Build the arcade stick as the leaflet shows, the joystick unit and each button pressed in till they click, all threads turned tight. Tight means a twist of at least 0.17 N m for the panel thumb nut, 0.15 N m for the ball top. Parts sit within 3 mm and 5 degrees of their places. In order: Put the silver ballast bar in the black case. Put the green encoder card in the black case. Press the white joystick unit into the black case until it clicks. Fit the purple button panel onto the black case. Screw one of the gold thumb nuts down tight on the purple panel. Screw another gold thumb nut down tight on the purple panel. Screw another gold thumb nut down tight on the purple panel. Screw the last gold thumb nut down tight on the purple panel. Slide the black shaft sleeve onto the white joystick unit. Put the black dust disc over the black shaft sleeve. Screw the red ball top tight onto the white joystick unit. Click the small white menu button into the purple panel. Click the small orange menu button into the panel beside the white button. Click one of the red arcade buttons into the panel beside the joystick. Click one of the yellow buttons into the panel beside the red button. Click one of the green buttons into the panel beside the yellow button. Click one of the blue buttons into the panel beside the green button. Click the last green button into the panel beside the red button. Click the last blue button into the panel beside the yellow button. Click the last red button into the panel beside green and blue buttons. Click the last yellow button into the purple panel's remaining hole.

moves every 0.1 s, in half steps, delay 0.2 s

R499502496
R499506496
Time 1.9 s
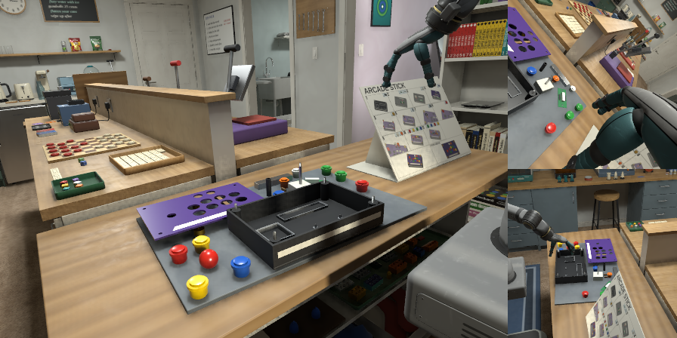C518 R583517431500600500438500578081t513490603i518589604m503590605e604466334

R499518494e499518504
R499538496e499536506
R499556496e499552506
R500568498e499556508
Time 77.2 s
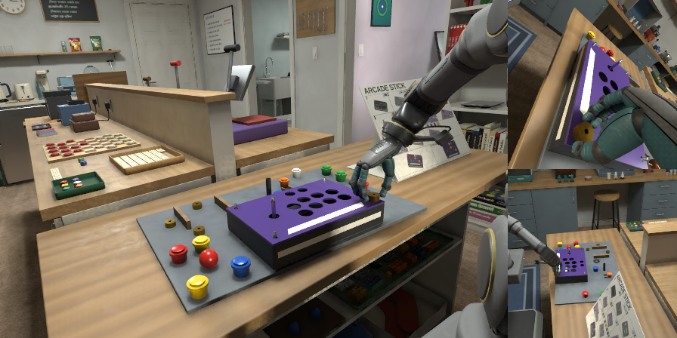C518 R559570407500600501404500471023t513521604i521556606m505558605e576498344

R500502500500478500500t500502499i499497499m500499500
Rt500506498i499495498m500499499
R500504500500514500500t500505499i499496499
R500502500500542500500t500505499i499496499
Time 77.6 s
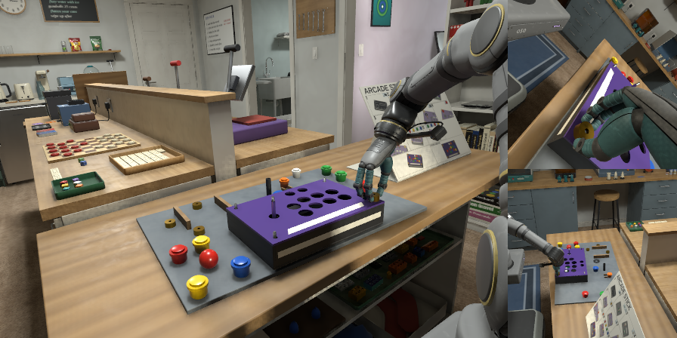C518 R559570407500600501413500451020t513523604i520555605m505556605e577501348

R498502500500576500500m500499500
R498502500500608500500t501506499i499495499m500498500
R498502500500630500500
R500502502500640500500t501507499
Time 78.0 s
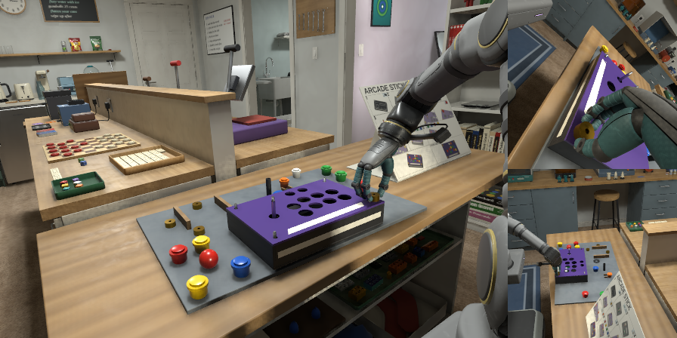C518 R559570407500600501402500481019t513523604i520554605m505555604e576496342

R500502502500644502500t501509498i499495499m500498500
R500502502500642502500t501511498
R502502500500634502500t501511497m500498499
R502502500500622500500
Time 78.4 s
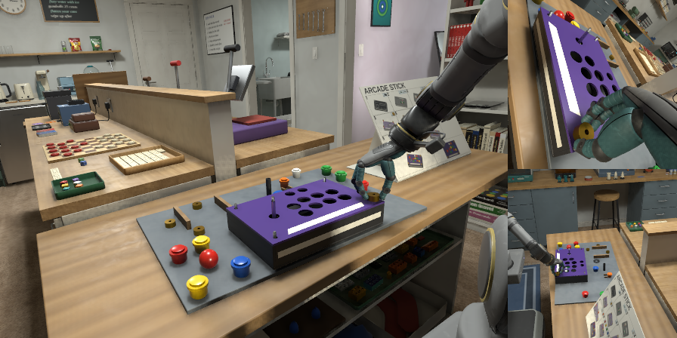C518 R559570407500600500411500546019t512522604i520553605m505554605e572489332

R500504500502608500500t502511497
R500504500502598500500i499494498
R500502502502588500500
R500502502502576500500
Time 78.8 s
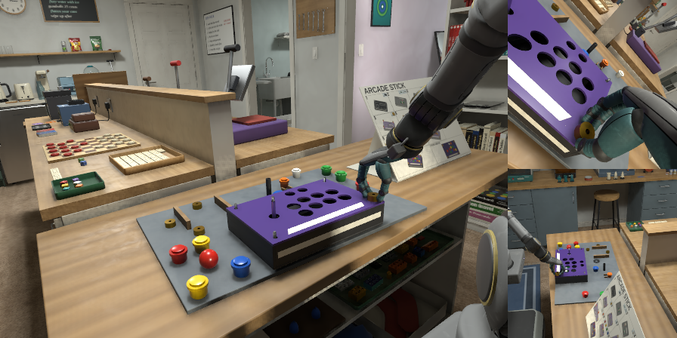C518 R559570406500600500464501593018t512524604i520554606m505555604e563484317

R500502502502568500500
R498502502502564502500
R498502502500566502500
R500502502500570500500
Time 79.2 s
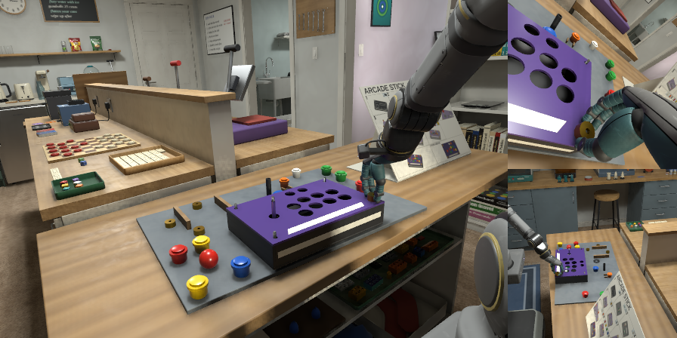C518 R559570406500600500503500600018t512524604i520554605m505555604e560483314

R501502504502580500500t503508498m500496499
R501502504502592498500
R503502504502608498500
R501502504502622498500
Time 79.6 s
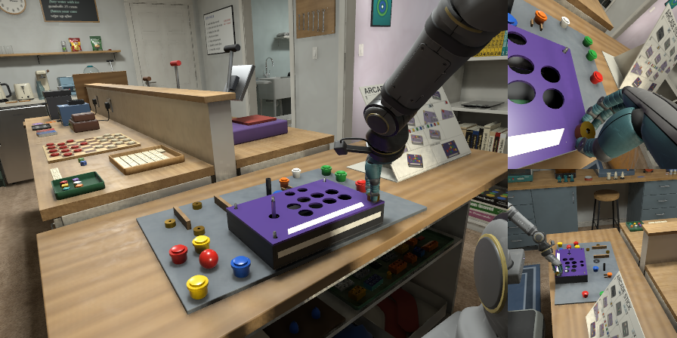C518 R559571406499600499542501591018t512524604i520555605m505556605e560483316

R500502502502636498500
R500502502502642498500
R500502500500646500500
R500502500500646500500e496554608
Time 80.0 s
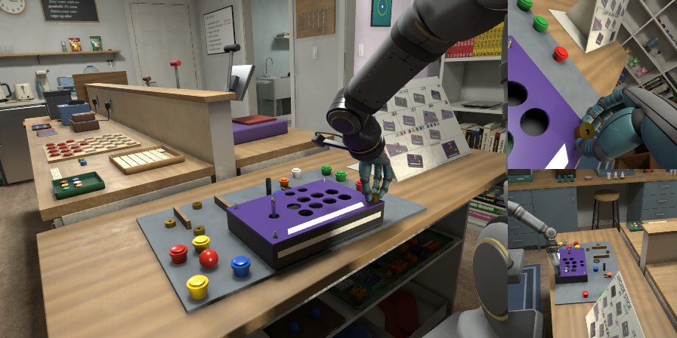C518 R559570407499600501590500544018t512523604i520554605m505555604e559487328

R500502500498634500500
R500502500498614498500i499495499
R500502500498580500500t502504499i500498499m500499499
R500502500498548500500t500499500i500500499m500501500
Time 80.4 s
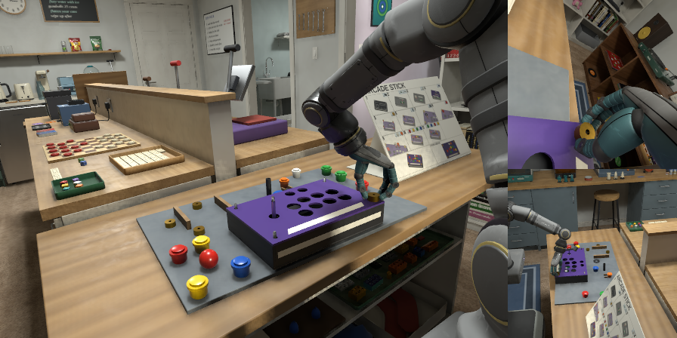C518 R559570407500600502596500472018t512523604i520554605m505555605e559495343

Ri500501500
Rt500498500i500502500m500501500
R500502498498504500500t500498500i500502500m500502500
Rt500496500i500504500m500504500
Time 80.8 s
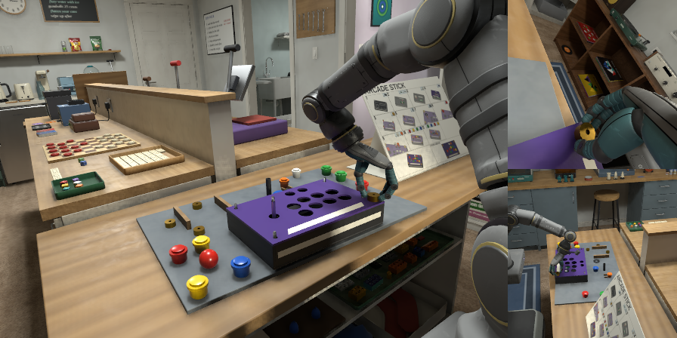C518 R559570407500600501588500453022t511522604i520555605m505556605e558497347

Rt500497500m500503500
Rt501498500i500504500
R500502500500496500500
R500502502500486500500
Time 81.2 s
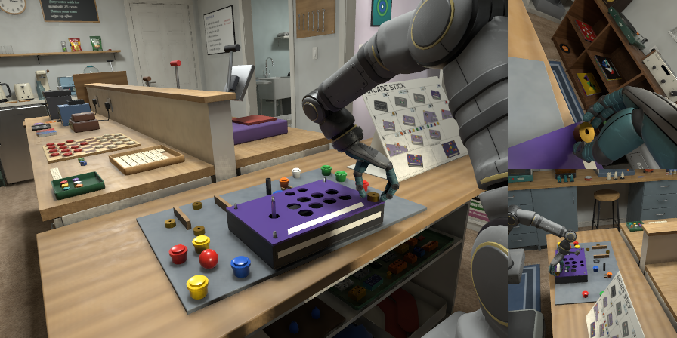C518 R559570407500600501588500453029t511518604i520559605m505560605e558497347

R500502502500470500500m500501500
R500504500500448500500
R500504500500424500500
R500502500500398500500
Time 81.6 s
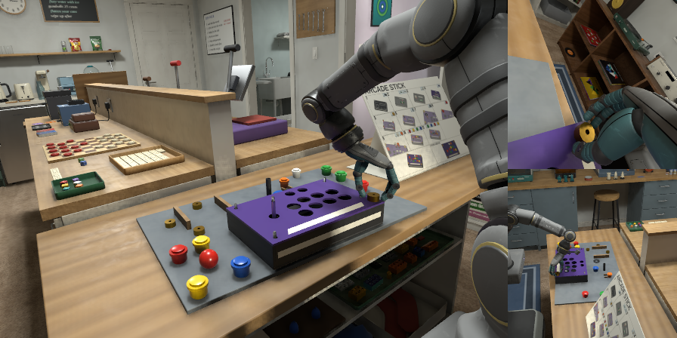C518 R559570407500600501593500464030t512518604i520561605m505560605e558496345

R500502500500378500500
R500502500500366498500
R500502498500362498500
R498502498500362498500
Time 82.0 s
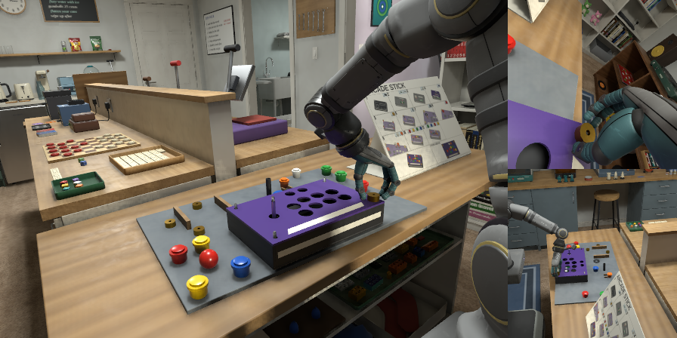C518 R559571407500600501597500523030t512518604i520561605m505561605e559489333

R500502498500368498500
R500502498500380500500
R500502500500396500500
R500500502502412502500
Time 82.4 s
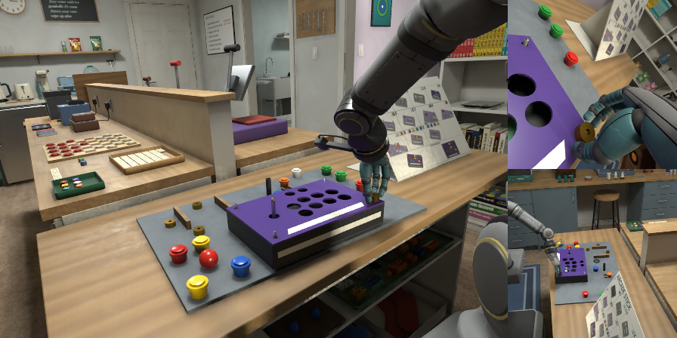C518 R559571406500600499557500582030t512518604i520561605m505561605e559484318

R501502504502424502500
R501500504502432500500
R503502504502436500500
R503502504502438498500
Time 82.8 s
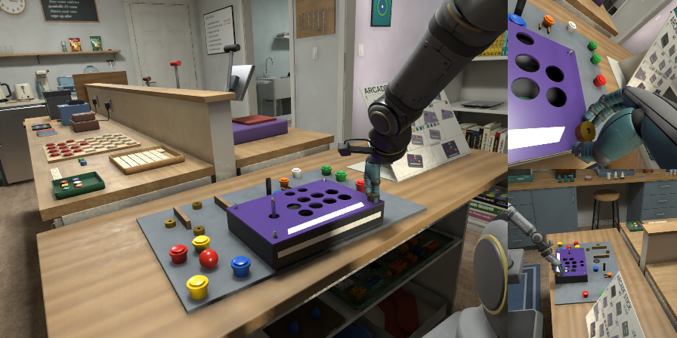C518 R559571406500600499515501599030t512518604i520561605m505561605e560483314

R501502504502434500500
R499502504502426500500
R499502504502414502500
R497500505502404502500
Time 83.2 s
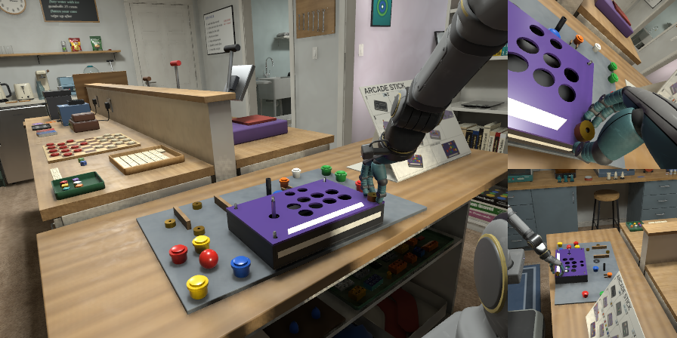C518 R559571406501600499481501598030t512518604i520561605m505561605e561483315

R499500504502392502500e540514552
R499500504502380502500
R500502502500368502500
R500502502500362500500
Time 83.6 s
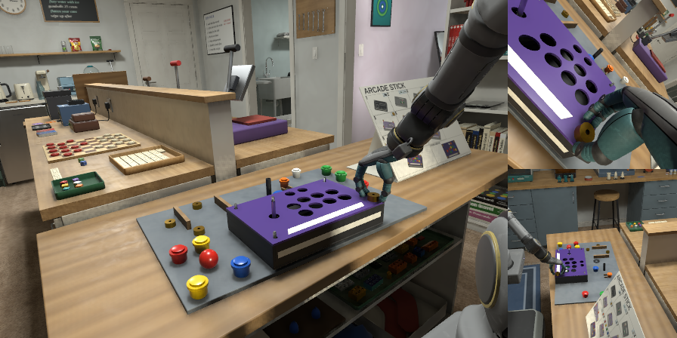C518 R559570407501600500432500573030t512518604i520561605m505561605e567485323

R502504500500358500500
R502504500500358500500
R502504500498368500500t500504500i500496500m500496500
R502504500498386500500
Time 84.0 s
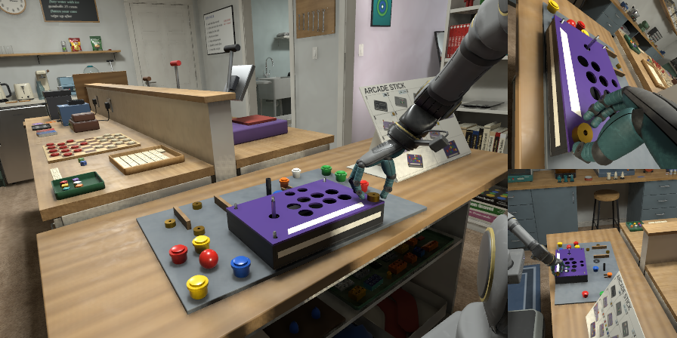C518 R559570407501600501401500516030t512518604i520561605m505561605e573490334

R502504500498414498500i500496500
R500504500500448500500t500503500i500496500m500496500
Rt500499500i500498500m500499500
R500502500500492500500t501503500i499499500
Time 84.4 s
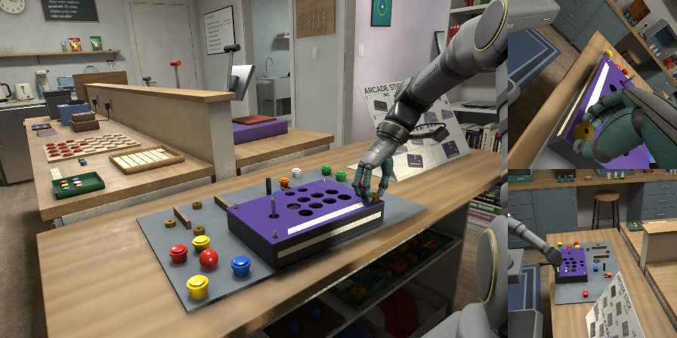C518 R559570407500600501411500454022t512522604i520556605m505557605e576500347

R500502500500510498500t501507498i499498499m500498499
R500502500500540500500t501510498i499496499m500497499
R500502500500574500500
R498502500500606500500t501509498i499495499m500496499
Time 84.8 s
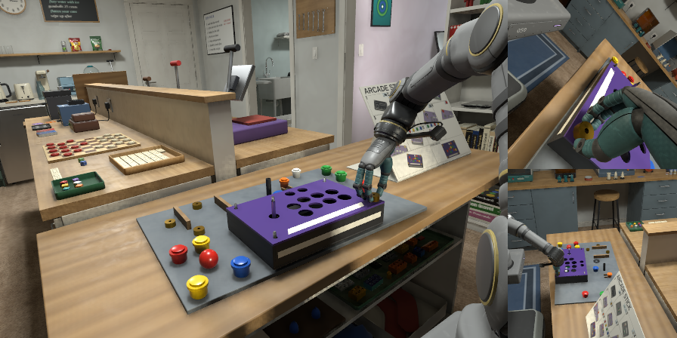C518 R559571407500600501410501456020t513523604i520556605m505556605e576500347

R498502500500626500500i499495499m500496499
R498502500500638502500t502509498i499495499m500496499
R500502500500644502500t502510497
R500502500500644502500
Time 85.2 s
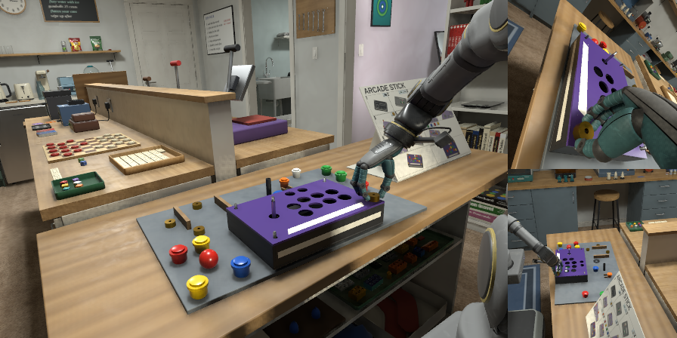C518 R559570407501600500401501516019t512523604i520554605m505554604e574492336

R500502500500636502500
R500502500502624500500
R500502500502610500500
R500502500500598500500
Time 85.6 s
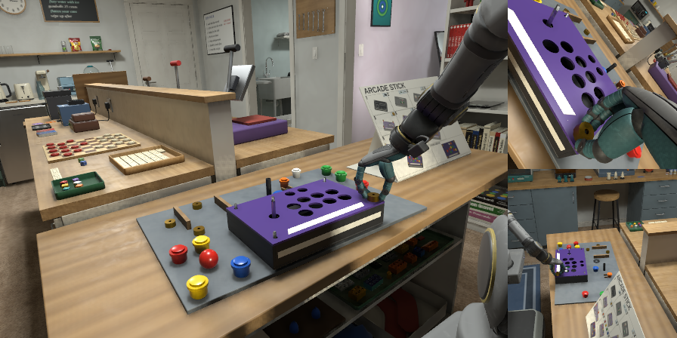C518 R559571407500600500439500579018t511523604i520554605m505554604e566485322

R500502500500588500500
R498502500502578500500
R496502501502570500500
R496502503502564500500
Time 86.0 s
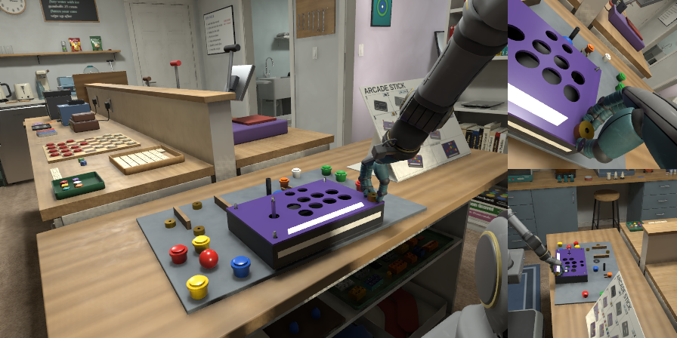C518 R559571406500600499485501599018t512524603i520555605m505555605e561483315

R498502502502564500500
R498502502502566500500
R499502504502576498500t503508498i499494498
R499502504502588498500
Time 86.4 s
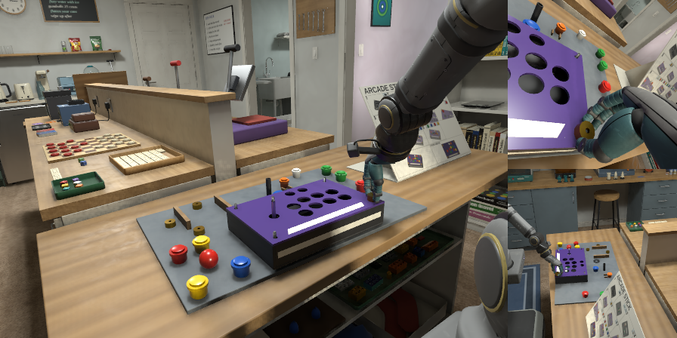C518 R559571406499600499521501598018t511525603i520555605m505555605e560483314

R501502504502604498500
R501500504502620498500
R501500504502634498500
R499500504499642496500e502536603
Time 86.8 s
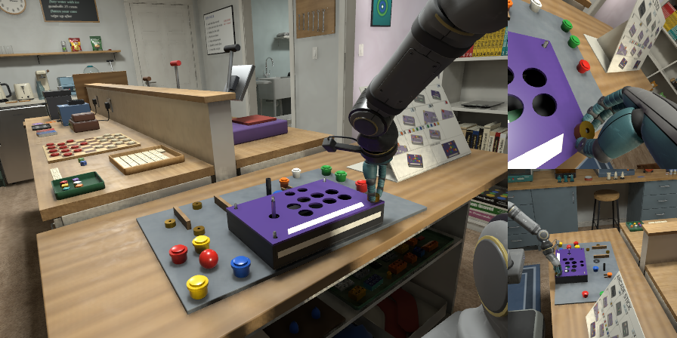C518 R559571406498600500567501575018t512524604i520555605m505555605e559484320

R499502504499644496500
R500502502500644498500
R500502502500632498500
R500502502498614498500t504509498i500496499
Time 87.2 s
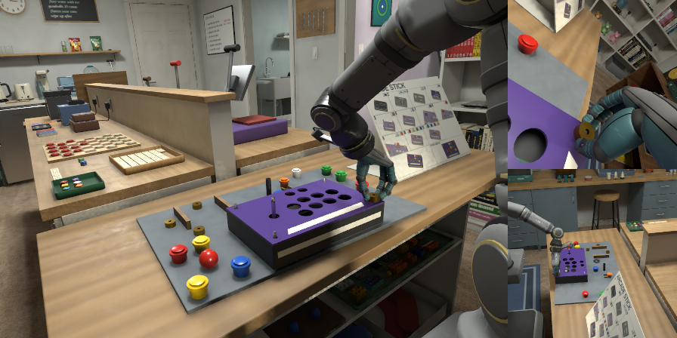C518 R559571407499600501600501507018t511523604i520554605m505555605e559490336

R500500502498584498500t502504499i500498499m500498499
R500500502498552498500t500499500i499500500m500501500
Ri500501500
Rt500498500i500502500m500501500
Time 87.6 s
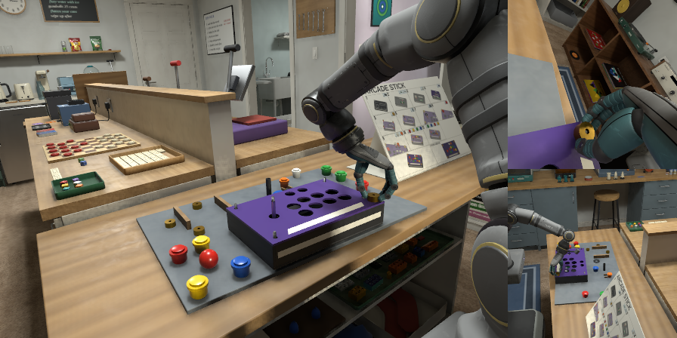C518 R559571407500600501591501459019t512523604i520555605m505555605e558496345

R500502500t500498500i500502500m500502500
Rt500497500i500503500m500503500
Rt500498500m500502500
Ri500502500m500502500
R500502500500498500500t501499500i500502500m500502500
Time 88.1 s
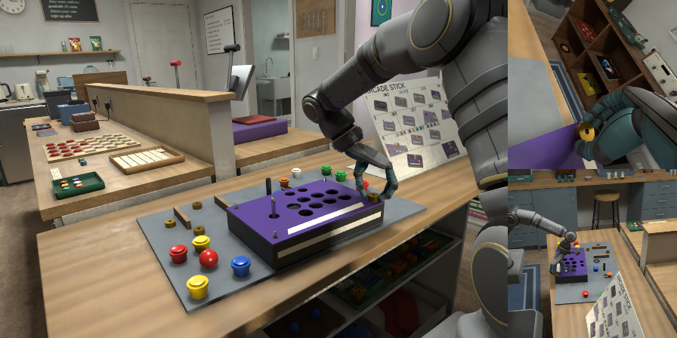C518 R559570407500600501588500453025t511520604i520558605m505558605e558498347

R500502500500488500500
R500502500500472500500t501499500
R500502500500450500500t501499500
R500502500500426500500t500499501e509466452
R502502500500400500500t500499501
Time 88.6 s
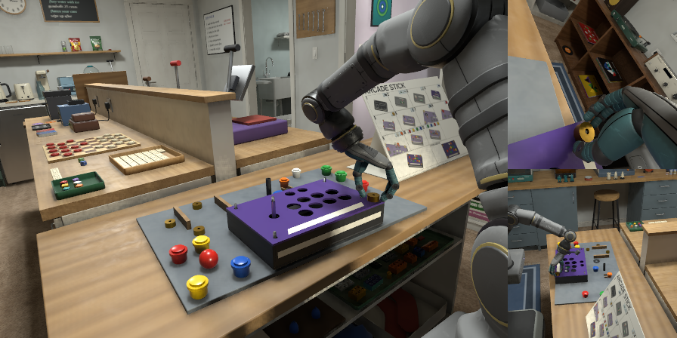C518 R559570407500600501592500460029t512519604i520560605m505560605e558496345

R500502500500380500500
R500502500500366498500
R500502500500360498500
R500502498500362498500
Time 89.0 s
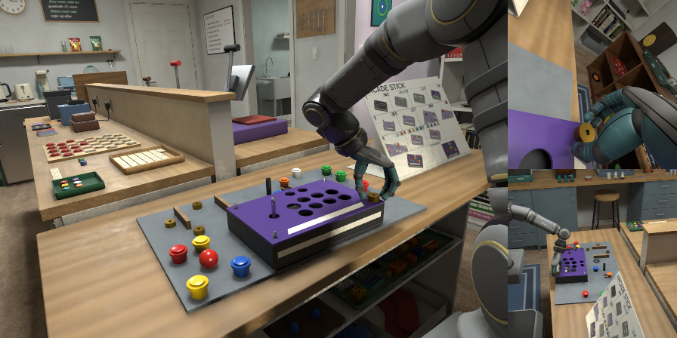C518 R559570407500600501599500512030t512518605i520560605m505560605e560489334

R500502498500368498500
R500502498500380500500
R500502500500394500500
R500502502502410502500
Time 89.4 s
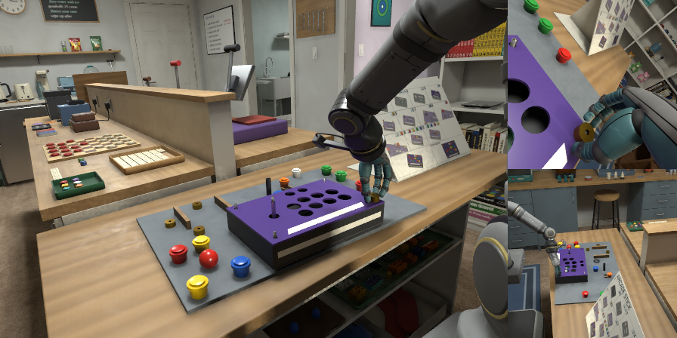C518 R559571407500600500571500570030t512518605i520560605m505560605e560485322

R501502504502422502500
R501500504502432500500
R503502504502436500500
R501502504502438500500
